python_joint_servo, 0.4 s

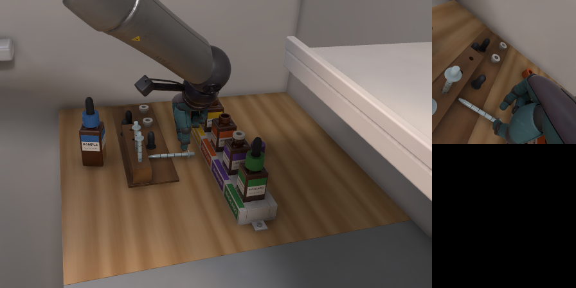R joints 67 72 47 81 -11 40 -88, 537 -228 45, 0 0 -100, 65 76 0, 9, tips 15 30 124, 15 64 125, 6 44 74, -10 40 66, -22 39 60. Torso joints 790. Base. Camera -84 -709 534, 71 46 -53, 57 -82 7
arm.servo_j([1.165, 1.265, 0.815, 1.405, -0.192, 0.694, -1.530])
arm.gripper.move(0.009)
arm.move_thumb(0.015, 0.030, 0.124)
arm.move_index(0.015, 0.064, 0.125)
arm.move_middle(0.006, 0.044, 0.074)
arm.move_ring(-0.010, 0.040, 0.066)
arm.move_little(-0.022, 0.039, 0.060)
torso.move(0.790)
base.move(0.000, 0.000, 0.000)

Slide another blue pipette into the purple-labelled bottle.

arm.servo_j([1.151, 1.321, 0.800, 1.377, -0.205, 0.677, -1.557])
arm.move_thumb(0.015, 0.031, 0.124)
arm.move_little(-0.021, 0.039, 0.060)
